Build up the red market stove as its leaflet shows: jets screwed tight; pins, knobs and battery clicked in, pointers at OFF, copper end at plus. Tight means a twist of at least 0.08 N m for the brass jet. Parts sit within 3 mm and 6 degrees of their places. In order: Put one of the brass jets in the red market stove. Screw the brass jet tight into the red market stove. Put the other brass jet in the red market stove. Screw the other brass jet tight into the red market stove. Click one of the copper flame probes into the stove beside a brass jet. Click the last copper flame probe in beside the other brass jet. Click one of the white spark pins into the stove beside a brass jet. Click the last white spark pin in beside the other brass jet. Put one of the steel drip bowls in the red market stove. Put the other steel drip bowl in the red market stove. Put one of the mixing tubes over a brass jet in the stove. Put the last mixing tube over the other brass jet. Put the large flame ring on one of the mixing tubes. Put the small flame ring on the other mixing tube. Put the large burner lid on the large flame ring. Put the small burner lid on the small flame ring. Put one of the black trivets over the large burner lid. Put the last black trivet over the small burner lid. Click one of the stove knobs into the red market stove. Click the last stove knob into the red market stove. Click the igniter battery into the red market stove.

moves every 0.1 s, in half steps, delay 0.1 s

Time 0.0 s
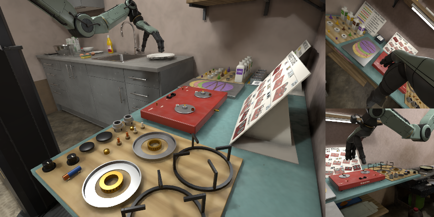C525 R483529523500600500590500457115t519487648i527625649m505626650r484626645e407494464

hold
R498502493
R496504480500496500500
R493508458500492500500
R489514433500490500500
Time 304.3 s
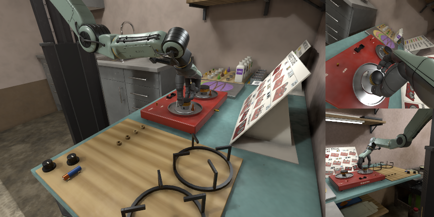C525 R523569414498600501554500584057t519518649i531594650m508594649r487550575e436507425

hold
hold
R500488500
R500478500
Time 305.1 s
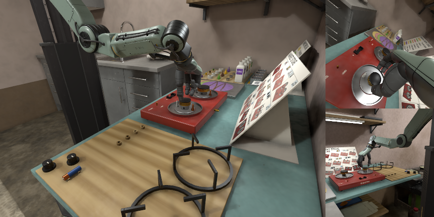C525 R523564414498600501554500584057t519518649i531594650m508594649r487548579e435508425

hold
hold
Rt500499500i499501500m500499500
Rt500493501i497509501m499488496
Rt500482501i494520501m498467475
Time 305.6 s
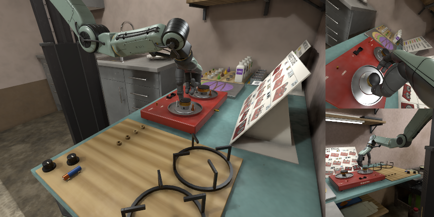C525 R523563414498600501554500584058t519517649i530595650m508594649r487548579e436507425

Rt500476500i492522500m499461452
Rt500477498i493518498m501473453
Rt500485498i494512497m502490466
Ri497507498m501497488
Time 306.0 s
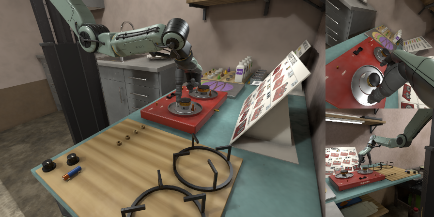C525 R523563414498600501554500584076t519491649i522620650m507553600r487548579e436507425

Rm500499493
Rm500500497
hold
R499500496500504500500t500504501i500497501
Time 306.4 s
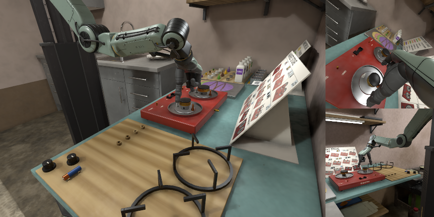C525 R523563414498600501554500584082t519487647i520625648m508552590r487548579e436507425

R499498489501512498500t500508501i500494501
R500496481501522498500t500511501i500490501
R498496474501530498500t500511501i500490501
R500498470501534498500t500511500i500490500
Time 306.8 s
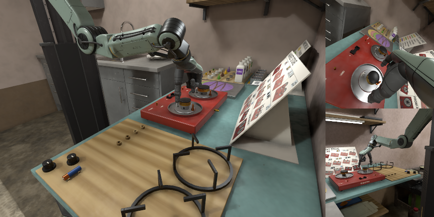C525 R523563411499600501564500577068t519497649i520616650m508552590r487548579e433509425

R500498468503536499500t500511500i500490500
R500500468503536499500t500511500i500489500
R500500468501538498500t500511500i500489500
R498502468499538497500t500509500i500489500
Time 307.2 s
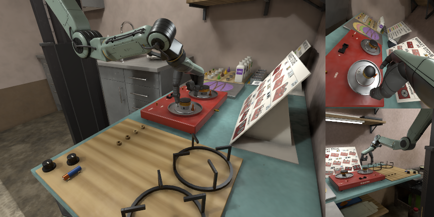C525 R523563404500600503582498557049t519510649i520603650m508552590r487548579e428512425

R500502468499536496500t500502500i500496500m500500499
R500504470499536496500t500498500
R500504470499536497500t500501500i500499500
R498506468501536498500t500501500i500497500
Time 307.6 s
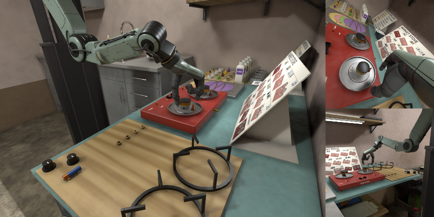C525 R523563398503600503595496531042t519514649i520597650m508552589r487548579e422516427

R500504468499536497500t500508499i500491499m500500498r500500498
R500504470499536497500t500502500i500499500m500500501r500500501
R500504470499536497500t500503500i500498500m500500501r500500501
R500504470499536497500t500499500i500504500r500500501
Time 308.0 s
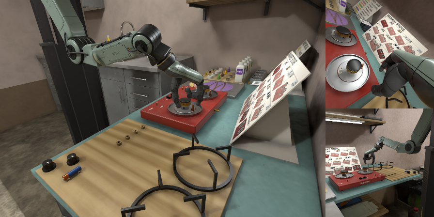C525 R523564390505600502600494504034t519518649i520592650m508552589r487548579e419518429

R500506470499536497500
R500506470497536497500
R500504470497536497500
R500504470499536497500
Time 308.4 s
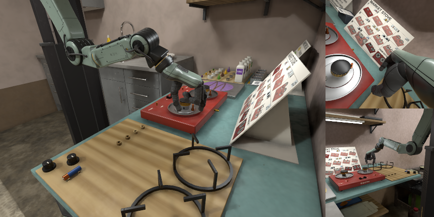C525 R523565384507600500598493480036t519518648i520595650m508552590r487548580e416520431

R502504469498536499500
R501506471496536499500
R501504471497536497500
R500506470496538499500
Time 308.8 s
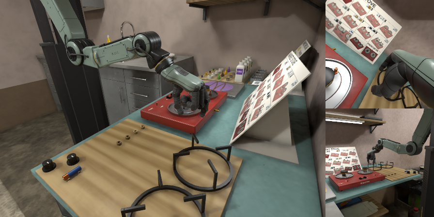C525 R523566377508600496587491451036t519518648i520595650m508552590r487548580e416520432

R502504469496538499500
R501504471498536499500
R500504470498536499500
R500504470496536499500
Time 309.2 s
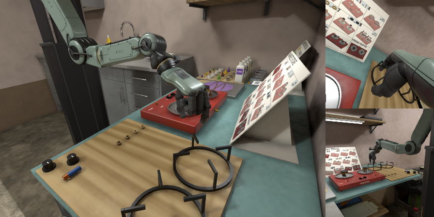C525 R524567370508599493569489428036t519518648i520595650m508552590r487548580e419519433

R501504471496536499500
R501506471496536501500
R502504469496536501500
R501504471497536501500
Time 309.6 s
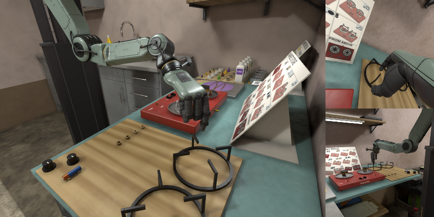C525 R524568363506599489547487413036t519518648i520595650m508552590r487548580e424517432

R501504471498536499500
R501504473498534499500
R501502479497526501500
R500500487497516501500
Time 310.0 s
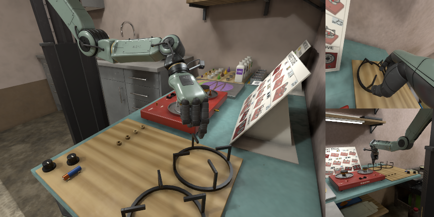C525 R524569356504599486522486404036t519518648i520595650m508552590r487548580e432511429

R500500494
hold
hold
hold
hold
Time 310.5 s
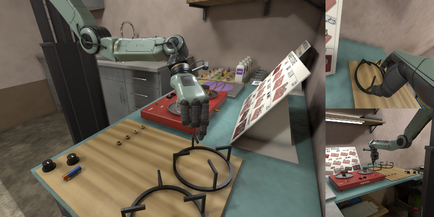C525 R524569355503599485518485403036t519518648i520595650m508552590r487548580e435509428

R499510502
R499522502
R497532501
R500534500
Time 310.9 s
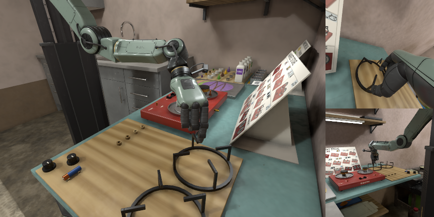C525 R524573355502599485518485403036t519518648i520595650m508552590r487548580e435509428

R500526500
R500514500
hold
hold
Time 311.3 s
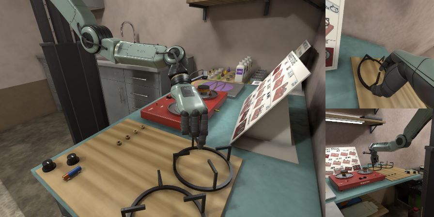C525 R524578355502599485518485403036t519518648i520595650m508552590r487548580e436508428

Rt500502500i500499500
Rt500506500i500495500
Rt500509500i500492500
Rt500511500i500490500
Rt500498500i500489500
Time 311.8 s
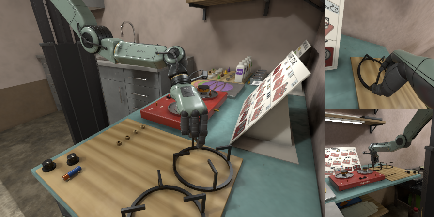C525 R524578355502599485518485403030t519522649i520591650m508552590r487548580e436508428

Rt500498500i500496500
Rt501505499i501495499m500500499r500500499
Rt501517497i501491498m500500496r500500496
Rt502522496i502486497
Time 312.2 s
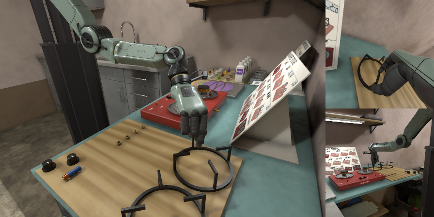C525 R524577355503599485518485403027t519522649i520585650m508552589r487548580e436508428

Rt501520496i502485497m500500496r500500496
Rt501520496i502482496m500500496r500500497
Rm500500496r500500497
Rm500500496r500500497
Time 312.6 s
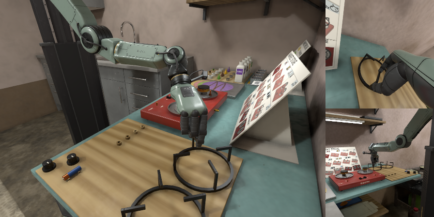C525 R524578355502599485518485403024t520526648i520585650m508552584r487549575e436508428

Rm500500496r500501497
R500494500
R500488500m500500496r500501497
R500480500
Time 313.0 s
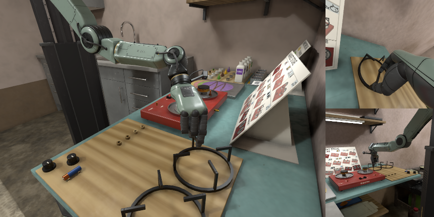C525 R524578355502599486518485403024t519526648i520585650m508552580r487549571e436508428

R498472499
R500470500m500502499r500501498
R500478500
R500488500
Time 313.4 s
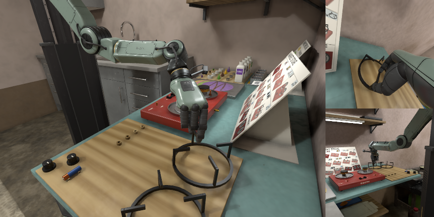C525 R524573355502599486518486403024t519526648i519586650m508553576r487550569e435509428

R500494500498500499500
hold
hold
hold
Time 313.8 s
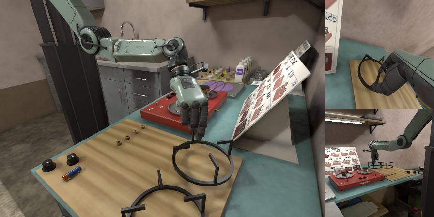C525 R524571355503599485518485403025t519526648i519586650m508554576r487551568e435509428

R499494508498496499500
R497488520498492499500
R495478539498484499500
R495470558498474499500
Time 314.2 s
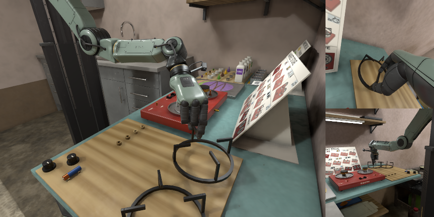C525 R524571356503599485520485403025t519526648i519586650m508554576r487551568e433511430

R494464572500468500500
R492460578500464500500
R494460580499462497500
R493460582501462498500
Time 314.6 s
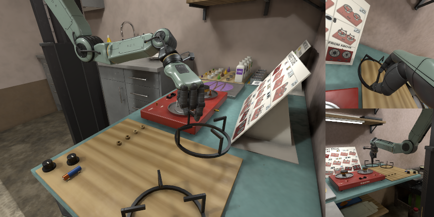C525 R523563372507599486542484411025t519526648i519586650m508554576r487551567e422518437

R493460582500462500500
R495460583500462500500
R499466582501462498500
R504472580501462498500
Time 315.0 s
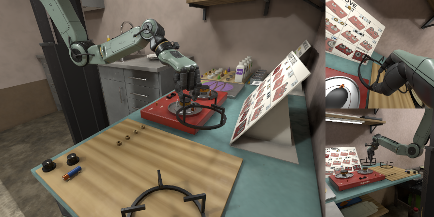C525 R521554390511599488566484427025t519526648i519586650m508554576r487551567e413523443

R507478578502462501500
R511484580503462499500
R515490581503462499500
R519494580501462498500
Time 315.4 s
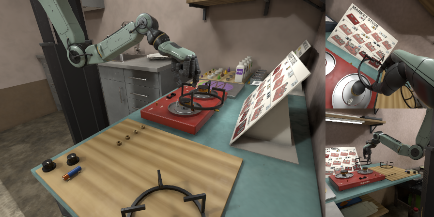C525 R523550408514599492584484448025t519526648i519586650m508554576r487551567e408525446

R522498579501462498500
R522500577503462499500
R522498577503462499500
R522500577503462499500
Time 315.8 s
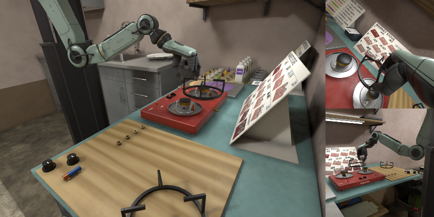C525 R527549425516599496595484474025t519526648i519586650m508554576r487551567e409525448

R523504580503462499500
R522506577503462499500
R520512572503464499500
R517520561503470497500
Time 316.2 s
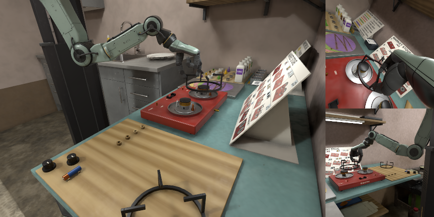C525 R532550443516599501599484502025t519526648i519586650m508554576r487551567e412524449

R512536540503480497500
R506548521503490499500
R502544507
R499530502
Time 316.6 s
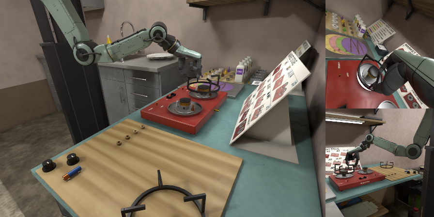C525 R535558452516599505597484518025t519526648i519586650m508554576r487551567e414523450

R500514500
hold
hold
hold
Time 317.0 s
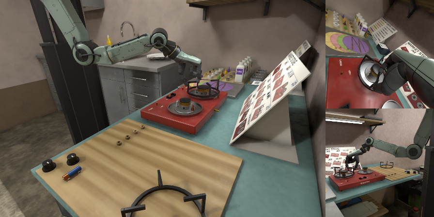C525 R535562453516599505597484518025t519526648i519586650m508554576r487551567e413524450

R498498499501500498500
hold
hold
hold
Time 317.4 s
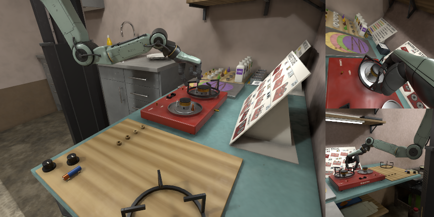C525 R535562453516599505597483518025t519526648i519586650m508554576r487551567e413524450

R501500498501500498500
R501502498503500497500
R500504500505500498500
R500506500503500497500
